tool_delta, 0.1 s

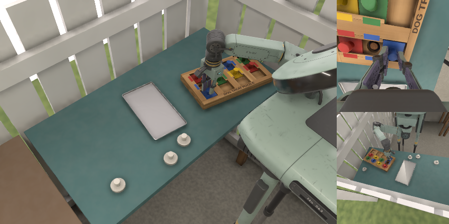R 173 928 882, 1 100 0, 58 0 -81, 21. Base. Camera 996, 0 78 63, 100 0 0

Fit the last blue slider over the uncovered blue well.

R499505502501500499494 B500500500
